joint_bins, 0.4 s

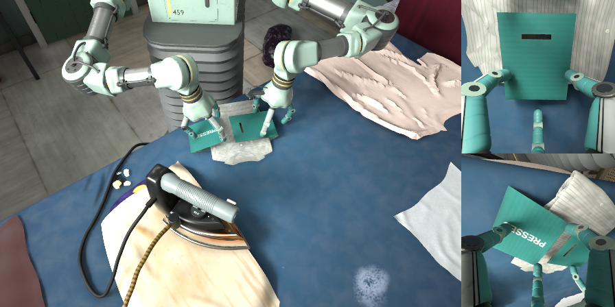R joints 71 10 -77 103 -135 105 130, 408 86 37, -7 27 -96, -27 92 28, 98, tips 0 -56 146, 49 29 147, -49 28 147. L joints 67 67 -76 134 -129 97 -97, 356 259 30, 5 -18 -98, -69 -71 9, 97, tips 0 57 147, 50 -28 146, -49 -28 147. Torso joints 319. Base. Camera 1056 207 780, -60 -6 -80, -8 100 -1

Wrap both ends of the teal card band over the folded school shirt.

106 148 157 137 145 106 118 169 128 128 129 128 128 128 128 128 128 126 122 131 126 131 122 131 173 128 128 128 127 128 128 128 128 128 128 128 128 128
